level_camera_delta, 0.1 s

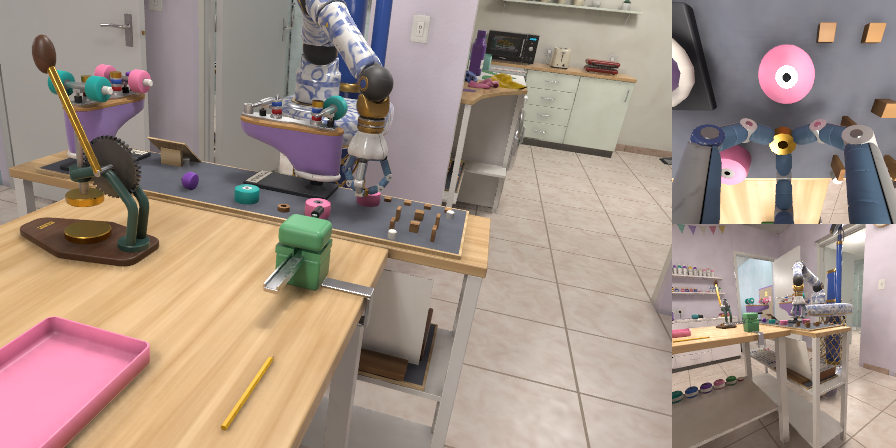R 102 412 1169, 0 100 0, 69 -1 -72, 22, tips 0 -20 132, 16 9 132, -16 9 132. Base. Camera 1246, 4 39 92, 100 -10 0

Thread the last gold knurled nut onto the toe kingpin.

R493444504501488500485t500509495i488492491m511493492 B500500500
